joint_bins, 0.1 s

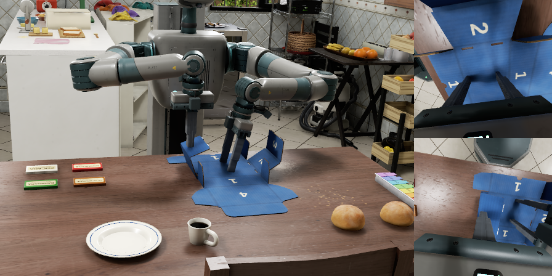R joints 92 30 -81 103 94 -100 74, 583 -120 98, 0 0 -100, 2 100 0, 0. L joints 85 25 -85 102 89 -82 -14, 578 14 17, 0 -21 -98, 100 -2 0, 76. Torso joints 515. Base. Camera 2174 -562 672, -90 28 -32, 28 96 5

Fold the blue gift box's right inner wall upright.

126 135 128 131 127 128 124 0 128 128 128 128 128 128 128 151 128 128 128 128
